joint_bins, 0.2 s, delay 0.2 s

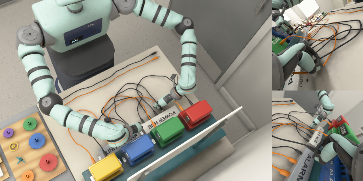R joints 90 30 -59 52 134 -89 -21, 601 -13 116, -10 1 -100, 9 100 0, 0, tips 14 32 90, 16 43 92, 6 38 53. L joints 70 62 -68 81 147 -67 -45, 532 182 18, -10 -15 -98, -14 98 -14, 0, tips 14 -33 90, 16 -44 92, 6 -38 52. Torso joints 219. Base. Camera 851 -251 1290, -32 27 -91, 51 86 8

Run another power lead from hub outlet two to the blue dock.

129 126 128 122 129 126 126 0 128 128 128 128 128 128 128 128 128 129 125 128 123 129 125 127 1 128 128 128 128 128 128 128 128 128 128 128 128 128
